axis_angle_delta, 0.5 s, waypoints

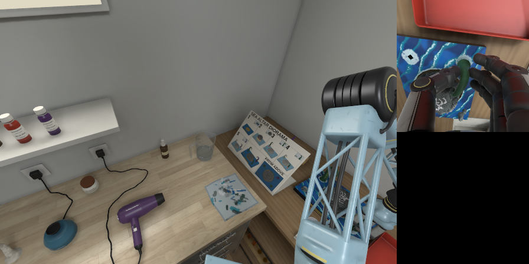R 475 -400 96, 3 -1 -100, -71 71 -2, 13, tips 0 -17 176, 30 28 178, 0 20 176, -30 27 178. Base. Camera 22 222 896, 73 17 -66, 23 -97 0

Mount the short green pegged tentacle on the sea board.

position: 0.0 0.1 -0.3; rotation: 0.41 -0.19 0.89 0.2; gripper: 0.0; thumb: 0.0 1.2 -0.5; index: 0.0 0.0 0.0; middle: 0.0 -1.5 -0.7; ring: 0.0 0.0 0.0
base: 0.0 0.0 0.0
